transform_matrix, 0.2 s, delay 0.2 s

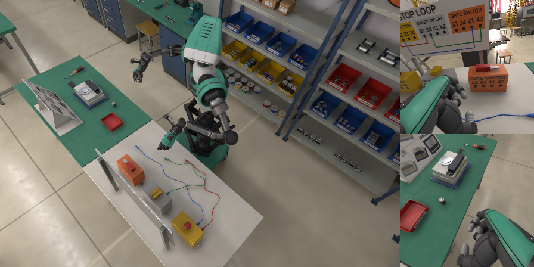R 462 -236 225, 15 55 -82, 48 -77 -42, 15, tips 17 26 106, 17 68 108, 7 43 74, -10 40 66, -21 39 59. L 406 338 180, 44 -18 -88, -60 -79 -13, 16, tips 17 -24 107, 17 -67 108, 6 -44 74, -10 -40 66, -22 -40 60. Base. Camera 467 1247 1566, -20 -55 -81, -96 28 5
right matrix: 0.863 0.483 0.149 0.462 0.334 -0.766 0.550 -0.236 0.380 -0.424 -0.822 0.225; gripper: 0.015; thumb: 0.017 0.026 0.106; index: 0.017 0.068 0.108; middle: 0.007 0.043 0.074; ring: -0.010 0.040 0.066; little: -0.021 0.039 0.059
left matrix: 0.671 -0.599 0.438 0.406 -0.584 -0.790 -0.185 0.338 0.457 -0.132 -0.880 0.180; gripper: 0.016; thumb: 0.017 -0.024 0.107; index: 0.017 -0.067 0.108; middle: 0.006 -0.044 0.074; ring: -0.010 -0.040 0.066; little: -0.022 -0.040 0.060
base: 0.000 0.000 0.000

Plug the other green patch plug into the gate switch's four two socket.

right matrix: 0.863 0.483 0.149 0.462 0.334 -0.766 0.549 -0.236 0.379 -0.424 -0.822 0.225; index: 0.017 0.069 0.108
left matrix: 0.747 -0.642 0.172 0.373 -0.631 -0.767 -0.116 0.345 0.207 -0.022 -0.978 0.077; gripper: 0.015; thumb: 0.017 -0.026 0.106; index: 0.017 -0.068 0.107; middle: 0.006 -0.043 0.074; ring: -0.010 -0.040 0.067; little: -0.021 -0.039 0.060
